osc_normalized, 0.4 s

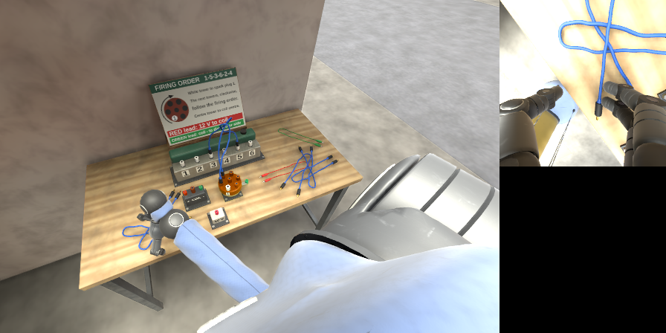R 583 -11 41, 1 11 -99, 60 -80 -8, 70, tips 0 -47 175, 15 46 177, -15 46 177. Base. Head -38 50. Camera 114 -51 900, 51 -40 -77, -62 -78 0

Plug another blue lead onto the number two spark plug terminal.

[-0.005, -0.067, -0.010, -0.027, -0.011, 0.014, 0.38, 0.000, 0.079, -0.104, 0.000, -0.076, -0.107, 0.000, -0.081, -0.106, 0.000, 0.000, 0.000, 0.000, 0.000]
